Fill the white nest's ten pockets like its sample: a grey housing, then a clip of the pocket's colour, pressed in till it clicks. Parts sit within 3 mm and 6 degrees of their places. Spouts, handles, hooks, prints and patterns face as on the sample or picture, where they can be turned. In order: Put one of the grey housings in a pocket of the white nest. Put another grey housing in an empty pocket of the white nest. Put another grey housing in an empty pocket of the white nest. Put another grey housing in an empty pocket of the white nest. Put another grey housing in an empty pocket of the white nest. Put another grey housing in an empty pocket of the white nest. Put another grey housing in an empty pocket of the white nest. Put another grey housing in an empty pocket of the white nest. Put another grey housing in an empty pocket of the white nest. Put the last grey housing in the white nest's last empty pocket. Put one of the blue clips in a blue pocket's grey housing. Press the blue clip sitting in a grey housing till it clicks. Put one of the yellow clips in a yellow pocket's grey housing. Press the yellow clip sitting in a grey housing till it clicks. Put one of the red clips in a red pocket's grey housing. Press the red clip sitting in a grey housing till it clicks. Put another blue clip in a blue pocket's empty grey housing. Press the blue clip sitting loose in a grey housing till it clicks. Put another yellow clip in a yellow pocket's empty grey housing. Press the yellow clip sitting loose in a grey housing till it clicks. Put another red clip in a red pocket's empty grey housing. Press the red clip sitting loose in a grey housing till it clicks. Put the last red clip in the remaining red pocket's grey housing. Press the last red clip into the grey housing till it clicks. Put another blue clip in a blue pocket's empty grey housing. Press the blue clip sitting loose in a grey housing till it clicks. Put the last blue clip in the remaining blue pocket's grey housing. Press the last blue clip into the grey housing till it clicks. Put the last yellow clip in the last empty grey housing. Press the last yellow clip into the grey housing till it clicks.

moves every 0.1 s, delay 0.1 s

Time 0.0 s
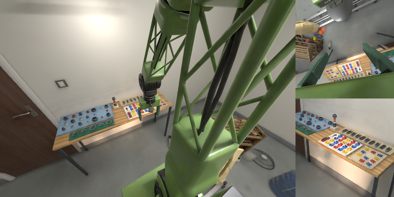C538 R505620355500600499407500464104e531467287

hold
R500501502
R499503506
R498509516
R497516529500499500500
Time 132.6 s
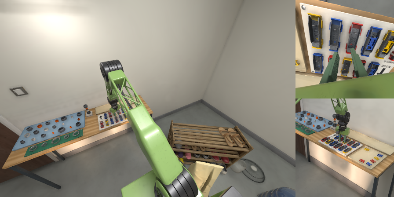C538 R412725457500600500450500413033e448564406

R527500539500464499500
R527501540500464499500
R527500539500464500500
R527500539500464500500
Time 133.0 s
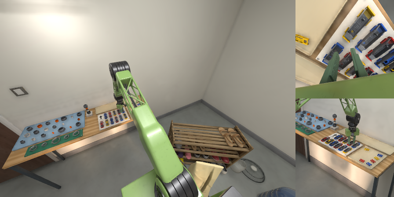C538 R423725474500600500501500400033e458569415

R527500540501464500500
R527502540501463500500
R527505540500463500500
R522510532500470500500
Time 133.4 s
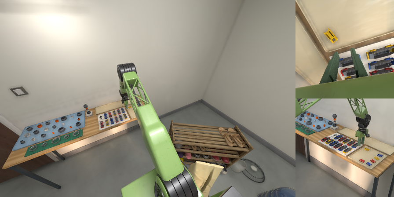C538 R434725491500600500552500415033e467575423

R514513520501482500500
R505511509501492500500
R501508502
hold
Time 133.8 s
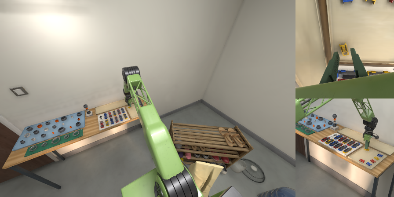C538 R439730498500600500571500430033e470581427

R500500500
hold
hold
hold
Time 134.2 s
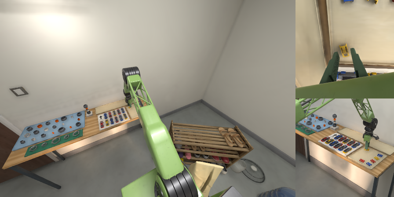C538 R439730498500600500571500429033e470581427

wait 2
R500502500
R500504500
R501507501500499500500
R501509501
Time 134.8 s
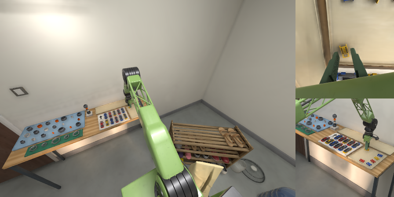C538 R439732498500600500571500430033e470582427

R500509500
R500506500500500500482
R500502499
R499501499
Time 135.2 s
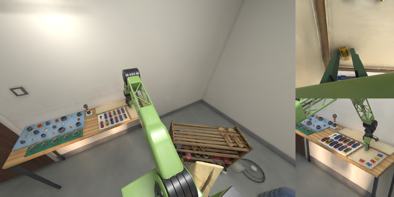C538 R440734499500600500572500430028e470584428

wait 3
R500500500500500500496
hold
hold
R500496500
R499490499500501500500
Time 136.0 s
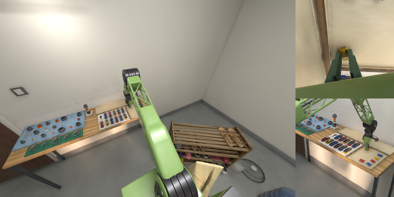C538 R439734498500600500572500430019e469584427

R496479497500506500500
R490472493500512500500
R481476488500522500500
R474487482499531500500
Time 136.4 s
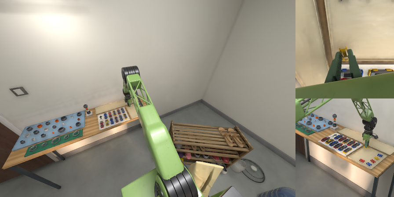C538 R436725496500600501562500421019e467576424

R470495481499536500500
R470497480500537500500
R469499480500537500500
R469501480500537500500
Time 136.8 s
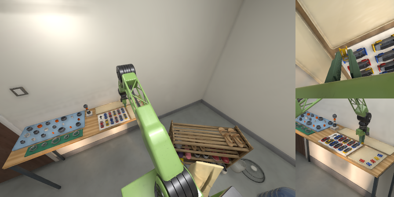C538 R424723488500600500514500401019e459574418

R470501480500537500500
R470500479500537501500
R469500480500537501500
R470500480500537500500
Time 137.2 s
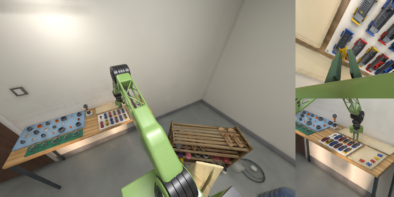C538 R411723479500600500461500408019e450573413

R470501480499537500500
R470503480499537500500
R474505483500532500500
R483507489500521500500
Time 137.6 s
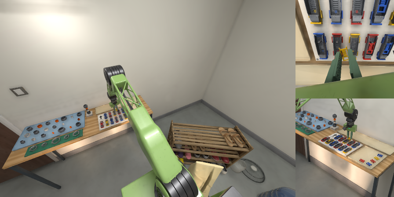C538 R399724470500600500419500441019e442574407

R492507495500510501500
R498506499
R500503500500501500500
hold
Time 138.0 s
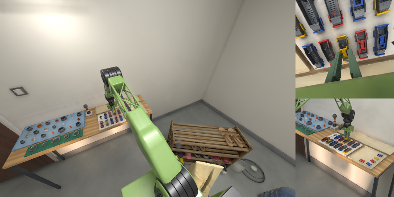C538 R395726468500600500412500453019e440575407

hold
hold
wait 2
R499501500
R499503500
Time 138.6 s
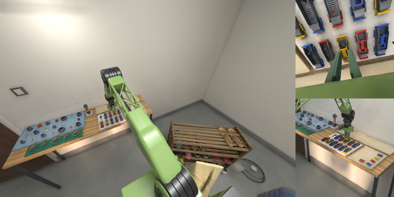C538 R395727468500600500411500453019e440576407

R499505500
R500505500
R501503501
R502502501
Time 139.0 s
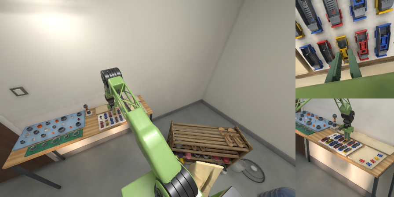C538 R395728468500600500411500453019e440577408

R501503500
R499503499
R499503500
R500503500
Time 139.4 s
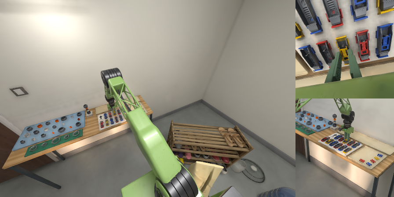C538 R395729468500600500411500453019e439578408

R500502500
hold
hold
hold
R500500500500500500510
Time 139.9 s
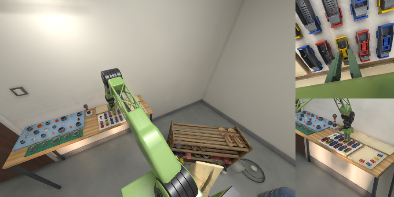C538 R395730468500600500411500453019e439578408

R500500500500500500504
hold
hold
hold
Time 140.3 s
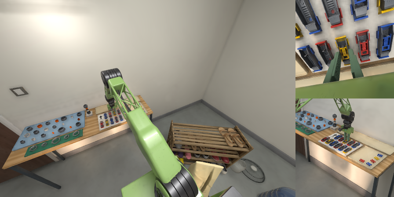C538 R395730468500600500411500453023e439578408

R501498500
R503498502
R507498504
R508500505
R506501504
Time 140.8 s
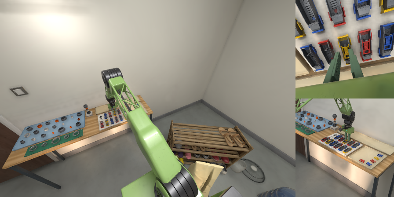C538 R398729470500600500411500454023e441578409

R503503502
R501506501
R501507500
R501506498
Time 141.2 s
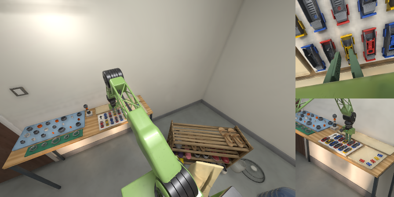C538 R398731470500600500411500453023e441579410

R501510498
R501515498
R502517498500500499500
R502517498
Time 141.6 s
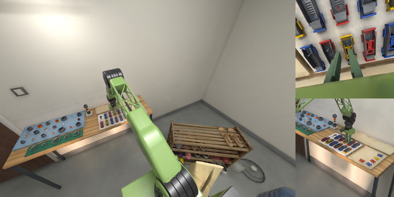C538 R398731471498600500411499454022e441579410

R502512499
R502505499
R502502499
R501502499
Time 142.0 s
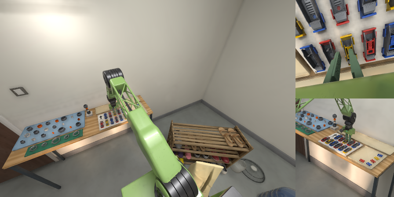C538 R398731470499600500411499454023e441578410

hold
hold
R501497500
R503492500500501499500
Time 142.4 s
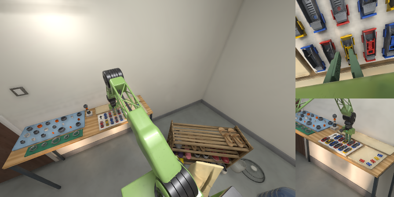C538 R399731470500600500411500454023e441578409

R512485499500507500500
R525482499500514500510
R542487499500524500500
R555495499500532500500
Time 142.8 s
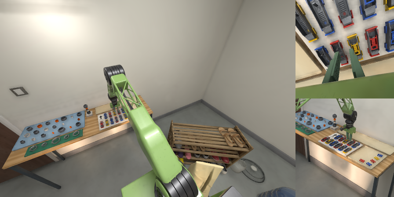C538 R409725470500600500404500473033e448570410

R562499500500536500500
R564500499500537500500
R564500499500537500500
R564500499499537500500
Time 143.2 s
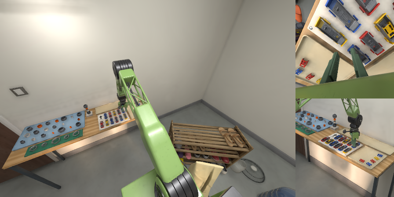C538 R432724470500600501402499519033e460564414

R564500499499537500500
R563501499500536499500
R559503499500534499500
R552506499500531500500
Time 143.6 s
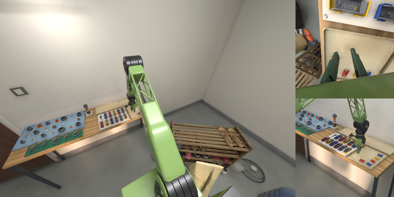C538 R462725470500600500430500571033e481558420

R537511500500521500500
R520513500500511500500
R507511500
R502507500500501499500
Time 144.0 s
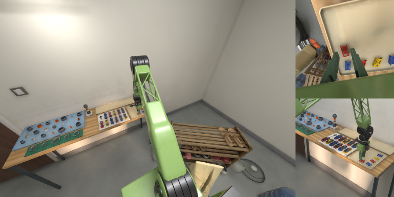C538 R473729470500600500447500585033e488561424

hold
R499501500500500500500
hold
hold
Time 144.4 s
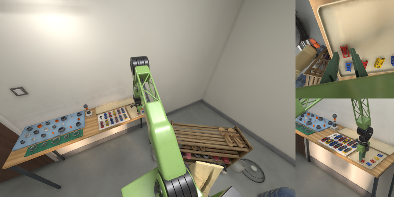C538 R473730470500600500447500585033e487561424

hold
R500501501
R501504501
R501508501
R501510500
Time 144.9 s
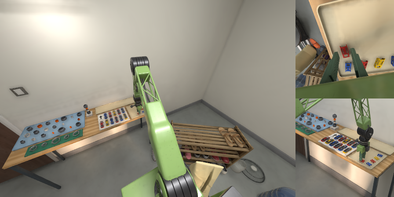C538 R473731470500600500447500585033e487563425

R501508500
R501506500500501500482
hold
R501501500
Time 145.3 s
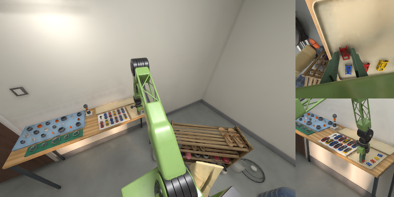C538 R473734470500600500447500585032e487565426

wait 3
R500500500500500500496
hold
hold
R500495500
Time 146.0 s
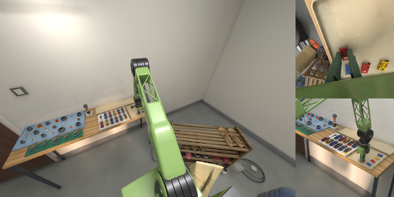C538 R473734470500600500448500585019e487565426

R498489500500499500500
R492478497500495500500
R484471493499489500500
R468475487500479500500
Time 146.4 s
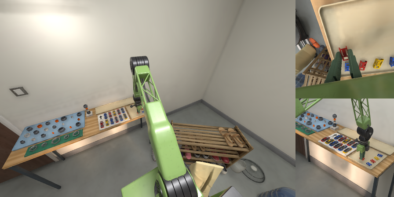C538 R470726469500600500441500581019e486558422

R454486481500470500500
R444495478500464499500
R442498476500462500500
R441500476500461500500
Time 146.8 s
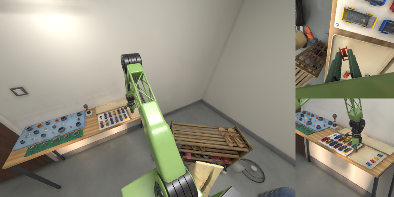C538 R452722461501600500413500549019e475555416

R441501476499462500500
R441500476499462500500
R442500476500462501500
R446502477500464501500
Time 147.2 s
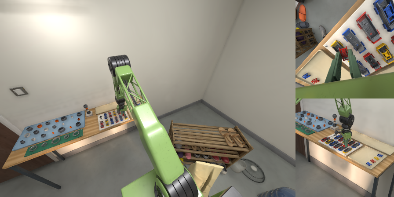C538 R424722449500600500401500487019e452556404

R453504480500468500500
R467507487500478500500
R482509493500489501500
R494508497500496501500
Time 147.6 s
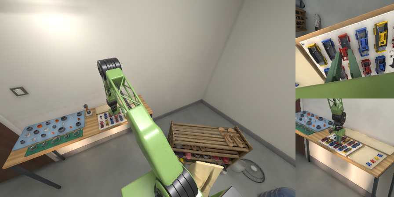C538 R410724443500600500410500456019e443558400

R499505500
R500502500
R500501500500500500500
R500500500
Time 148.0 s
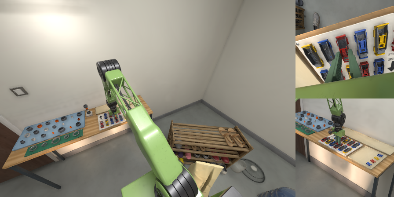C538 R409726442500600500411500454019e441560400

hold
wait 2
R500501500
R500503501
R500505501500499500500
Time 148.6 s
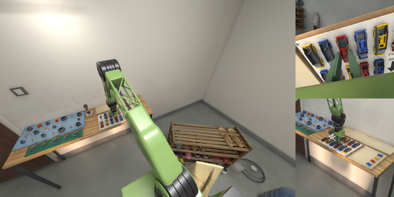C538 R409727443500600500411500454019e441561400

R500505501
R501503500
R502502501
R501502500
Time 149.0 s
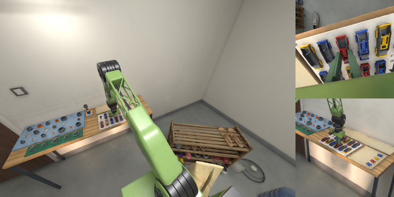C538 R409728443500600500412500453019e441562401

R499503500
R499504499
hold
R500502500
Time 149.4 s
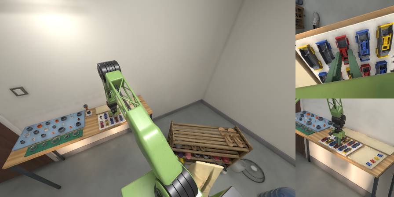C538 R409730443500600500412500453019e441563401

hold
hold
hold
R500500500500500500510
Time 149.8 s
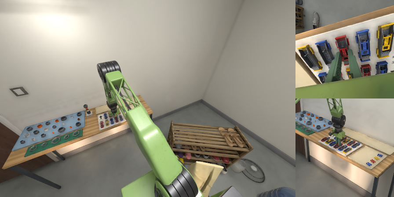C538 R409730443500600500412500453019e441563401

R500500500500500500504
hold
R501500500
R502498501
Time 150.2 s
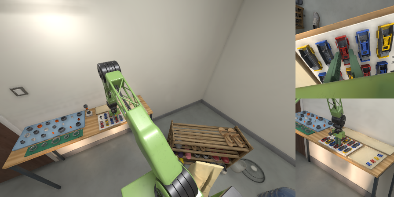C538 R409730443500600500412500453023e441563401

R505498503
R507499504
R507500504
R505502502
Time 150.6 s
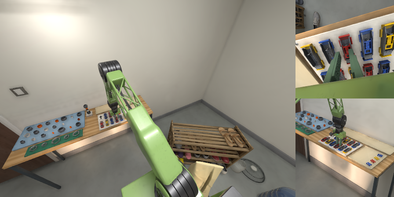C538 R411729444500600500412500453023e443563402

R502505501
R501507500
R501506499
R501507498
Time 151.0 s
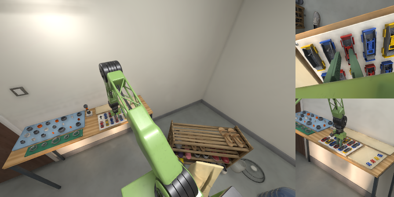C538 R412731445500600500412500453023e443564403

R501512498
R502517499
R502517499
R502515499
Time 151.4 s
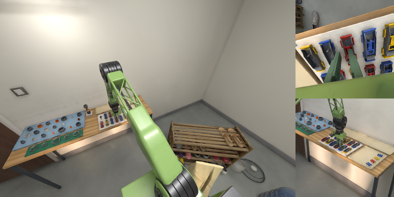C538 R411731445498600500412498453022e442564404

R502509499
R502503499
R502502500
hold
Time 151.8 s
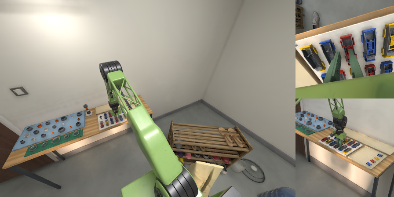C538 R412731444499600500412499453023e443564403

R501502500
hold
R501501499
R501497500500501499500
